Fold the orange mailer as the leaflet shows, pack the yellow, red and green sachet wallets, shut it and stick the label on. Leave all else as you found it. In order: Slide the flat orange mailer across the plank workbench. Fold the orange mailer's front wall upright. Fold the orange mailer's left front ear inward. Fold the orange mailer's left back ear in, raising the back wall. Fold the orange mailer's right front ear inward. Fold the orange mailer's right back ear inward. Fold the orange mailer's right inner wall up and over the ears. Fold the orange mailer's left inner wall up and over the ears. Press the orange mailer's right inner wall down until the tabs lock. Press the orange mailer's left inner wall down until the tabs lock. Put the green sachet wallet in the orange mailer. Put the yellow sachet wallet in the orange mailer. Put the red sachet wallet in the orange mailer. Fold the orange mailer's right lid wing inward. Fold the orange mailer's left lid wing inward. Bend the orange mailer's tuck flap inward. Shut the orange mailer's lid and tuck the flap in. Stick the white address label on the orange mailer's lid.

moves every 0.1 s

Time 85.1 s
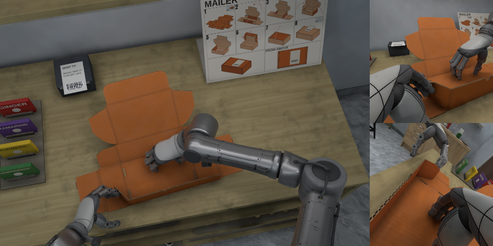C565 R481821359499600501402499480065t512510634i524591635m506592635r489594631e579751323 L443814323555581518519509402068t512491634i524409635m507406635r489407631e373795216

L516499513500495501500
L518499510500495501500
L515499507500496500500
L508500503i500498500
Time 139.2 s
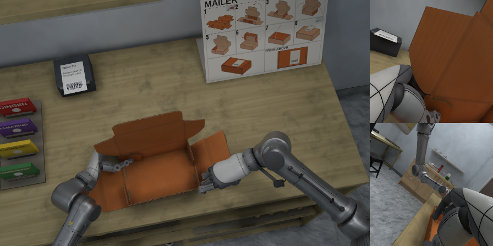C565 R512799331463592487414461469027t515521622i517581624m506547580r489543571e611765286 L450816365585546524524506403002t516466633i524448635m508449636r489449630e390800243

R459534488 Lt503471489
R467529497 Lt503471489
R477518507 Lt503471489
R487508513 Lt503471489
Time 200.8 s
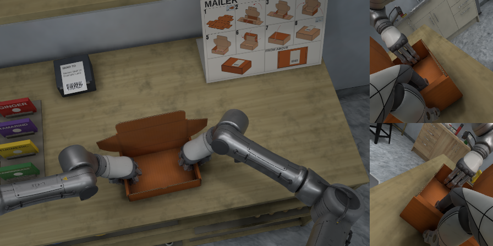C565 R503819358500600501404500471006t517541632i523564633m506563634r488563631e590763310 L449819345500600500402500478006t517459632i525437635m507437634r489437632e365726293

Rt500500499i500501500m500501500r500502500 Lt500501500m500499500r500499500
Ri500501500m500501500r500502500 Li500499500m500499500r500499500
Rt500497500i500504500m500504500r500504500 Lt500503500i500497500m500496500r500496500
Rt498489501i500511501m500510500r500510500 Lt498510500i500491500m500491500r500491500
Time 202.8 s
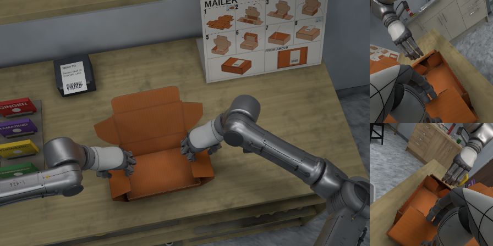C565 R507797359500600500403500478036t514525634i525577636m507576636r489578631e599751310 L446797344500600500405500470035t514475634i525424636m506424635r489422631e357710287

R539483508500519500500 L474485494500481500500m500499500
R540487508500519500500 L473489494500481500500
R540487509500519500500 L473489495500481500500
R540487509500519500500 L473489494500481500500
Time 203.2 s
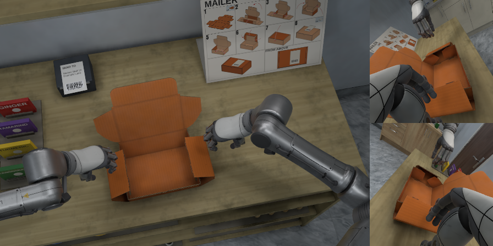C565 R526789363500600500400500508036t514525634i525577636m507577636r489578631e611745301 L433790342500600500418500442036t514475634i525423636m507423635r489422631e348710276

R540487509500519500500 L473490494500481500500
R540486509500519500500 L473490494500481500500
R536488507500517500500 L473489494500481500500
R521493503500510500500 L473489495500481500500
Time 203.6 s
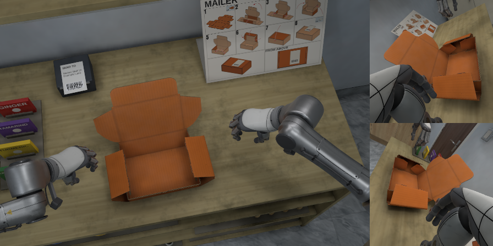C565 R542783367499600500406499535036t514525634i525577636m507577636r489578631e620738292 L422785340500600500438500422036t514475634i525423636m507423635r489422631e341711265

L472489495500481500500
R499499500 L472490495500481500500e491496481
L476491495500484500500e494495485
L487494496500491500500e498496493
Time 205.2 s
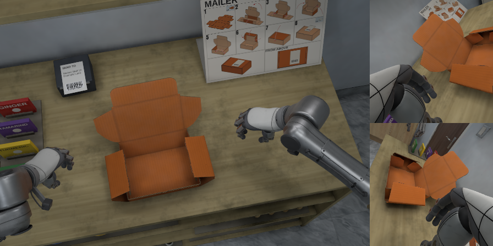C565 R544783367500600500407500537036t514525634i525577636m507577636r489578631e621737291 L410781338500600500463500407036t514475634i525423636m507423635r489422631e337709255

Lt496521502i501477498m500484500r500493500
Lt494542496i501458491m500461494r500472497
Lt493552484i500447479m500447484r500452489
Lt495542480i499462481m500456480r500448480
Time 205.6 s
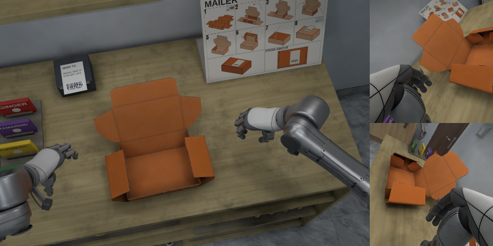C565 R544783367500600500407500537036t514525634i525577636m507577636r489578631e621737291 L410781338500600500463500407104t508516631i526380627m507385630r489394629e337709255

hold
Lt499510491i500492493m500488491
Lr500493494
Rt500499501i500501500r500501500 Li500497498
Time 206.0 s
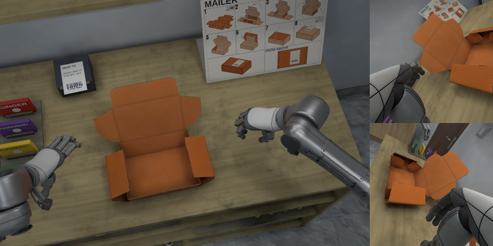C565 R544783367500600500407500537036t514525634i525577636m507577636r489578631e621737291 L410781338500600500463500407104t506539615i525359612m507358613r489359611e337709255

R487500495501494500500t499496501i500504500m500504500r500504500 L502504501499498495500t500501499
R469502491501487500500t499496500 L505511505497496488500
R457504489500482499500 L506516507496495483500
R454504489500480499500 L506516508496495481500
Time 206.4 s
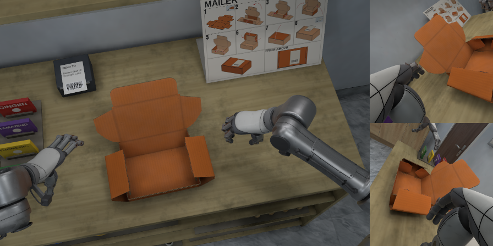C565 R536784365500600501403499526043t514521634i525581636m507581636r488582631e616741297 L412784340511599497466501406104t506539615i525357612m507358613r489357608e337713255

R454503488500480500500 L507516507496495481500
R455503486500480501500 L507516506496495481500
R453505486500482501500 L508516506496494481500
R449507486500484500500 L508517506497494481500
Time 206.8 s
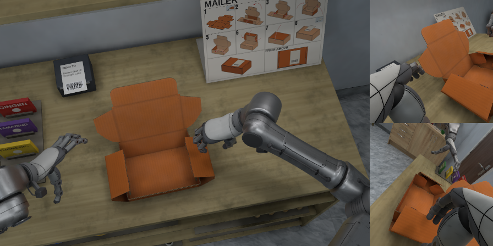C565 R517786361500600501400500497045t514520634i525581636m507581636r488582631e604747307 L416791343538592493474503404104t506539614i525357612m507358613r489357608e337720256

R447509487500488500500 L508518506497495481500
R447511487 L507518506496495482500
R454517489500498501500 L508516506496495483500
R465523491 L509514505496495484500
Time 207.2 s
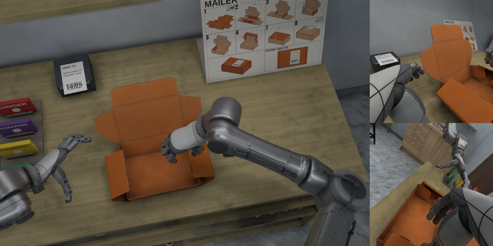C565 R494791355500600500402500483045t514520634i525581636m507581636r488582631e589754316 L420798346562578491482503402104t506539614i525357612m507358613r489357608e339726258

R475530493 L510514505497495485500e514477537
R486541495 L508515506497495485500e521473544
R496551498 L507516507496495484500
R501550499 L510518505495496482500
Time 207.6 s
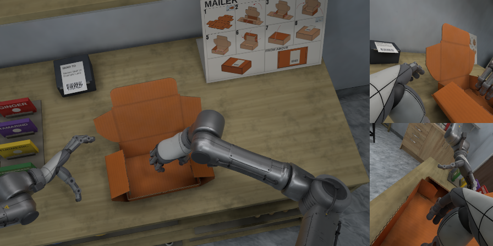C565 R485805353500600500402500482045t514520634i525581636m507581636r488582631e582763314 L424804349579561493489502401104t506539614i525357612m507357613r489357608e346719272

R502544499 L512519505496495482500
R502532499 L517521505496495482500
R502521499 L523522504497496484500
R501510499501500500500 L530519504498499489500
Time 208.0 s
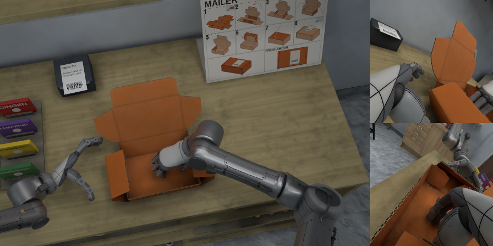C565 R485821353499600500402499482045t514520634i525581635m507581635r488582631e581768311 L430812352592538495495497400104t506539614i525357612m507357613r489357608e353732278

R502510499 L534515504499500493500e520526514
Ri500501500 L533509504500501496500e517518513
L527504503500501497500
L515500502
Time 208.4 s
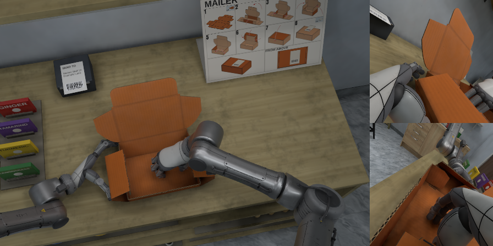C565 R485821353499600501402500482045t514520634i525581635m507581635r488582631e581769311 L445816353596528493494497400104t506539614i525357612m507357613r489357608e360741283

Rt500502501i500501501 L506499501
hold
hold
hold
Ri500502500
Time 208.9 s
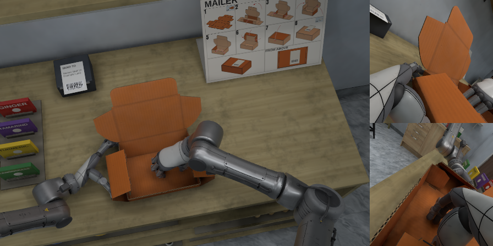C565 R485821353500600501402500482045t514520634i525581635m507581635r488582631e581769311 L446816354596528493494497400104t506539614i525357612m507357613r489357608e360741283

hold
Rt500502500 L500500501
hold
Ri500502501
L501499500
hold
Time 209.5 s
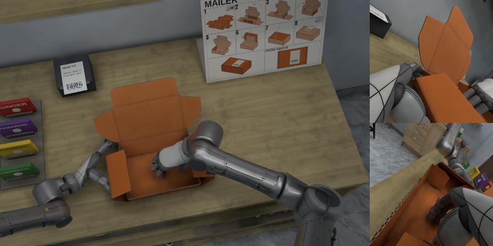C565 R485821353500600501402500482045t514520634i525581635m507581635r488582631e581769311 L446816354596528493494497400104t506539614i525357612m507357613r489357608e360741284

L501499498
L502498494
L502497491
L502497490
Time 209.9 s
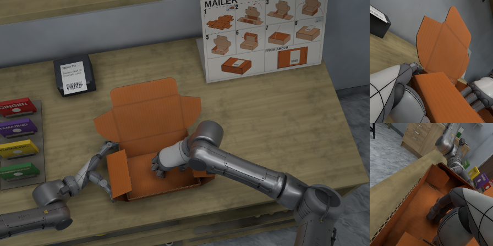C565 R485821353500600501402500482045t514520634i525581635m507582635r488582631e581769311 L447815351596528493494497400104t506539614i525357612m507357613r489357608e359741282

Rt500502499 L503497490
Rm499499499 L503497490499500500500
L503496491499499499500i500501500
Ri500503501 L503496491499498499500
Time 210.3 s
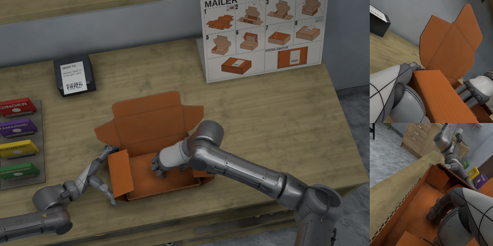C565 R485821353499600501402499482045t514520633i525581635m506580635r488582631e581769311 L448814348596527494495496400104t506539614i525356611m507357613r489357608e356741279

Rm501501500 L504496493498496499500i500502501
Rm501501501 L505496494497494499500
Rt500503501 L508496496497492499500
L508495498497491500500
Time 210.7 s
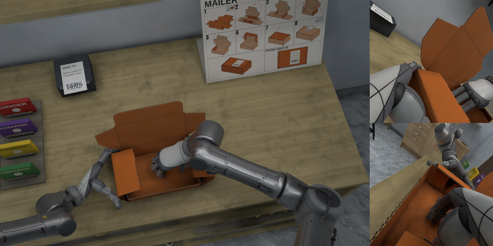C565 R485821353499600501402499482045t514520634i525581636m507582635r488582631e581769311 L450812346597525502504492400104t506539614i525357611m507357613r489357608e354742276

L508496499497492500500i499503502
Ri500503500 L507498499498493500500
L507499500498493500500
Ri500503500 L507499501498494500500
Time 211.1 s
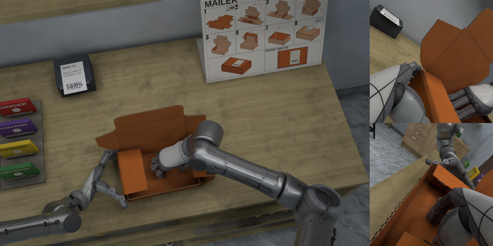C565 R485821353500600501402500482045t514520634i525581635m507582635r488582631e581769311 L452811346596525511514489402104t506539614i525358611m507357613r489357608e355740278

L506499501499494500500i500502502
L506499501499494500500
L505499501499495500500
hold
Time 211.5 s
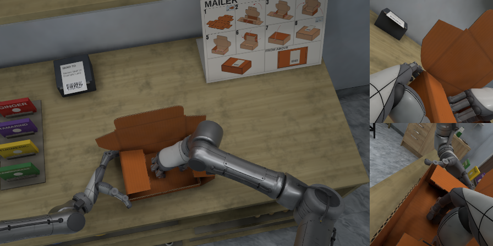C565 R485821353500600501402500482045t514520634i525581635m507581635r488582631e581769311 L453811347595525517521488403104t506540614i525358612m507357613r489357608e356739280

hold
Ri499504501 Li500501501m500501500
Rt501503500 Li500500501m500504504r500504504
Li500499500m500508507r500507507
Lt500498502i500501501m500500499r500505505
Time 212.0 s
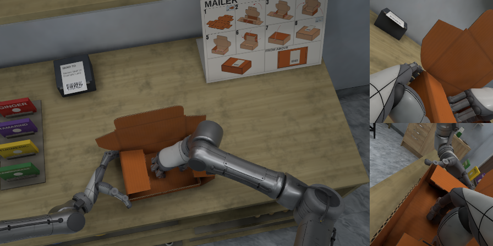C565 R485821353500600501402500482045t514520634i525581635m507581635r488582631e581769311 L453811347595525517520488403104t506540614i525357612m507359615r489360612e356739280

Lt499495504i500503502m500500499r500501501
Rm499500500 Lt499494504i500504502m500501498r500503501
Lt499493505i500505503m500502501
Rt501504499 L504500501499499500500t499492506r500502501
Ri500505501 L503500501499500500500t499492506m500502501
